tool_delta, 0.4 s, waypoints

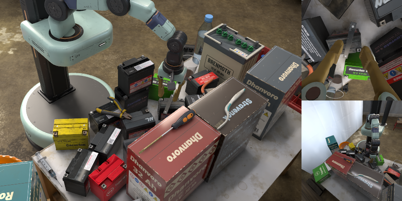R 117 780 792, -1 100 0, -94 -1 35, 36. Camera 915, 5 72 70, 100 -7 0

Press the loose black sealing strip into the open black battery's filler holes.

R491495505501500497500
